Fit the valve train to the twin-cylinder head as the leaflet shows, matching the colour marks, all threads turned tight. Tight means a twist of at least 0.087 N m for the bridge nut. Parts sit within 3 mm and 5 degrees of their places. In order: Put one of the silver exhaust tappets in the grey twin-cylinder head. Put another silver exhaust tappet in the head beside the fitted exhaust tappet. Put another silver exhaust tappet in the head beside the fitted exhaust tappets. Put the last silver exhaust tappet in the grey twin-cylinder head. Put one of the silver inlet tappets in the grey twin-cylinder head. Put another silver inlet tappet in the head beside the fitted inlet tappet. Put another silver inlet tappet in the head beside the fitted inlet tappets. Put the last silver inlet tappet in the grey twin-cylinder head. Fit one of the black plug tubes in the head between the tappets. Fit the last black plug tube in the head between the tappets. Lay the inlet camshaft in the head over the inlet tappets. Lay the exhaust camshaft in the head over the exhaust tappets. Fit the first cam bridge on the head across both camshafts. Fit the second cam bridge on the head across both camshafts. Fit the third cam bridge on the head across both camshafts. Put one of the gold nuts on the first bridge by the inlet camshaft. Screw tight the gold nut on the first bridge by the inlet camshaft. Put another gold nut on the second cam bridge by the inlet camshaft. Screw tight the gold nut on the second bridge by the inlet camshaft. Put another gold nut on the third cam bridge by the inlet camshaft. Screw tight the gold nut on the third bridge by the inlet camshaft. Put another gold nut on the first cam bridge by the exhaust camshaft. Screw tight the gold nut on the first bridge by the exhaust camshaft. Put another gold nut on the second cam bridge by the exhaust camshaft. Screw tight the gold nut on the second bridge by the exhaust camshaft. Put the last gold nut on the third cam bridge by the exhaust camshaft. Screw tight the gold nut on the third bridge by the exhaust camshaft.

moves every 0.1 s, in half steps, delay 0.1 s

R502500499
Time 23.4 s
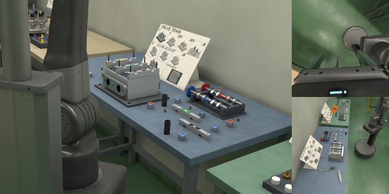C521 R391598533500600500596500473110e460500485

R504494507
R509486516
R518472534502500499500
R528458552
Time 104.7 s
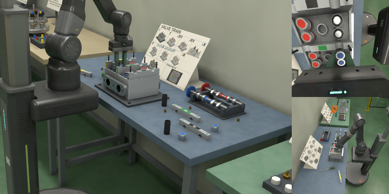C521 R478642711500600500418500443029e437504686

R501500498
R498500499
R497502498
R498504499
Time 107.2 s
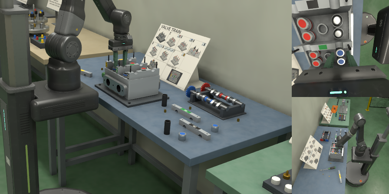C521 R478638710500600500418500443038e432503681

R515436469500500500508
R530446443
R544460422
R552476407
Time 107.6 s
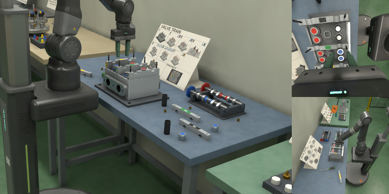C521 R483625701500600500418500443046e425501670

R554488404
R555498402
R555502402
R555506402
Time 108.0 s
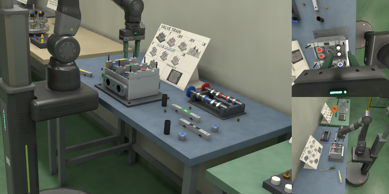C521 R493623684500600501418500443046e427501668

R553510401
R555514402
R555516402
R555518402
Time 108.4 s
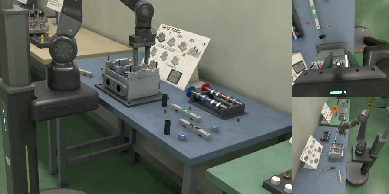C521 R504624663500600501418500443046e437502667

R552520403
R552522403
R554524404
R553528405
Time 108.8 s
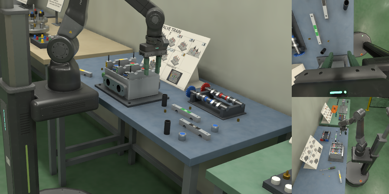C521 R516628642500600501418500443046e452506662

R553530405
R552532407
R552534407
R550536409
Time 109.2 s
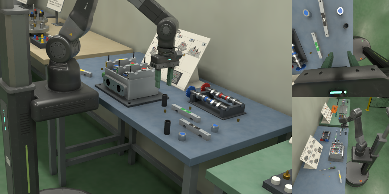C521 R529635619500600501418500443046e471515649

R550538409
R548544412
R546552415
R538558427
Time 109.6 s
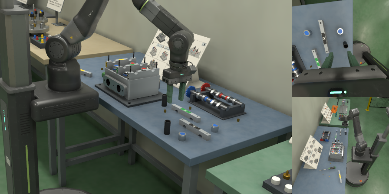C521 R539643601500600500418500443046e481523640

R530562443
R515552469
R505536492
R499516502
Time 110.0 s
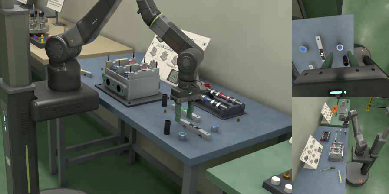C521 R546656589500600500418500443046e491536631

R497506501
hold
hold
hold
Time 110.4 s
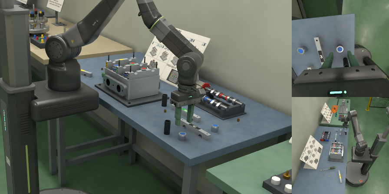C521 R546658588500600500418500443046e491536631

hold
hold
R498498503
hold
hold
R497498501
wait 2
R499508502
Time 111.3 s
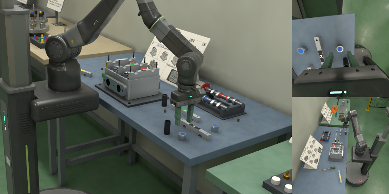C521 R545657589500600500418500443046e491536631

R499518502
R499534502
R499544502500498500500
R499542502
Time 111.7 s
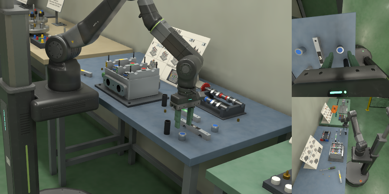C521 R545663589500600500418500443046e494540630

R499534502
R499524502
R499518502
R497510501
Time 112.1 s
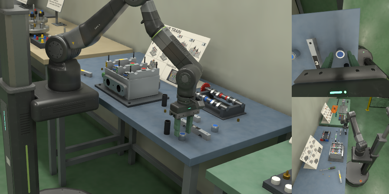C521 R546670589500600500418500443046e497543629

hold
hold
R500498500500500500460
R500498500500500500460
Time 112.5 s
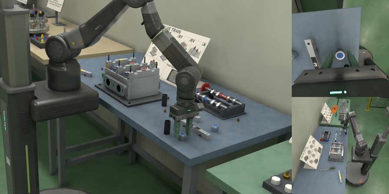C521 R546671589500600500418500443046e497544629

R499498502500500500460
hold
R497498501500500500460
R497498501500500500490
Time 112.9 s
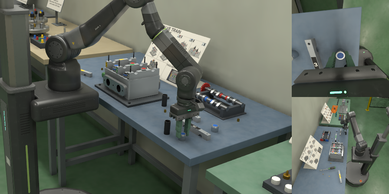C521 R546671589500600500418500443029e497544629

R497498501500500500490
R497498501500500500490
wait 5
R499486502
R499470504
R497446519
